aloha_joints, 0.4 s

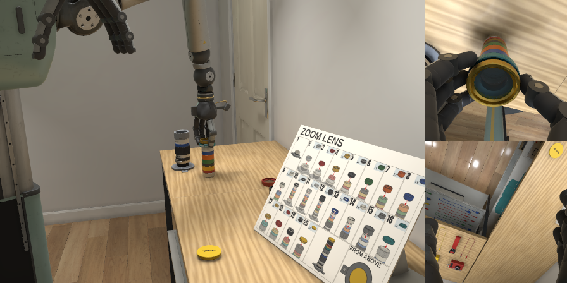R joints 135 -2 -116 81 -71 48 81, 515 45 1348, 0 0 -100, 0 100 0, 126, tips 0 -75 145, 23 74 147, 0 74 147, -23 74 147. L joints -27 115 -85 101 23 12 -99, 30 681 982, -1 0 -100, 96 -29 0, 50, tips 0 32 145, 23 -28 146, 0 -36 147, -23 -27 146. Torso joints 920. Base. Camera 1231 -270 1363, -75 61 -24, 64 77 -5
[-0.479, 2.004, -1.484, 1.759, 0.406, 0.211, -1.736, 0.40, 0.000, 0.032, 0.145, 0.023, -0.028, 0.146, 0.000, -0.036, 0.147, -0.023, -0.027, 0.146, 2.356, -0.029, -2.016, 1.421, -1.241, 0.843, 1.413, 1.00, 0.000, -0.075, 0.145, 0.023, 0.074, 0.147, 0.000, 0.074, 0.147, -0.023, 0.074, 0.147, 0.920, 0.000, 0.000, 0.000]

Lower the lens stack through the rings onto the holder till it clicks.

[-0.477, 2.020, -1.496, 1.771, 0.416, 0.214, -1.737, 0.27, 0.000, 0.004, 0.135, 0.023, -0.013, 0.142, 0.000, -0.016, 0.143, -0.023, -0.014, 0.143, 2.356, -0.026, -2.016, 1.424, -1.240, 0.842, 1.414, 1.00, 0.000, -0.075, 0.145, 0.023, 0.074, 0.147, 0.000, 0.074, 0.147, -0.023, 0.074, 0.147, 0.921, 0.000, 0.000, 0.000]
